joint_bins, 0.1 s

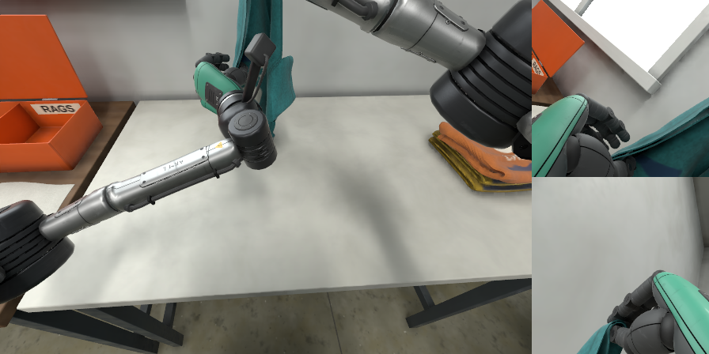R joints 109 9 -74 86 -21 -99 68, 644 -31 489, 85 -46 -24, 21 -13 97, 0, tips 16 39 125, 22 53 126, 4 49 126, -13 47 121, -27 49 110. L joints 70 20 -68 107 -29 -95 152, 629 25 245, 95 -31 -11, -32 -93 -17, 17, tips 15 -31 124, 21 -63 125, 4 -63 125, -13 -63 121, -28 -65 109. Torso joints 181. Base. Head -4 36. Camera 176 -6 423, 67 -6 -74, -7 -100 1

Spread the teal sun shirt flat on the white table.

128 128 128 128 128 128 128 0 128 128 128 128 128 128 128 128 128 128 128 128 128 128 128 128 128 128 128 128 128 128 46 128 128 128 128 128 128 128 128 128 128 128 128 128 128 128 128 128 128 128 128 128
